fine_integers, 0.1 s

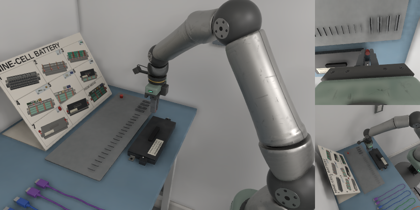R 496 -290 851, 1 0 -100, 0 -100 0, 14. Camera 229 459 1379, 27 -80 -54, -93 -37 8
49599,-29022,85075,31388,66,118,1386

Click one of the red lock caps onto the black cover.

44978,-28642,85275,31416,65,13,676
